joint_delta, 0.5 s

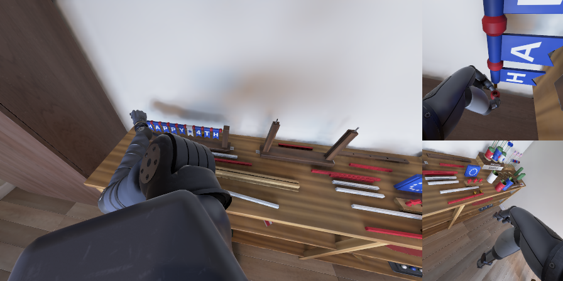R joints 72 48 -49 121 -121 103 -124, 511 -200 1177, 0 0 -100, 100 0 0, 96, tips 15 -12 123, 21 106 124, 4 106 125, -13 107 122, -28 104 102. L joints -43 17 76 86 -36 -31 37, -112 847 979, -59 65 -47, -43 -75 -50, 8, tips 15 -31 124, 15 -63 125, 7 -45 63, -11 -43 56, -22 -42 51. Torso joints 774. Base. Head 70 46. Camera 78 76 1487, 24 65 -72, 94 -34 0

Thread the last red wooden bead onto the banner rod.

R500501500500500499499500 L509493491524498480491492t501484495i503516495m500501501r500500500l500500500 B500500500 E499500
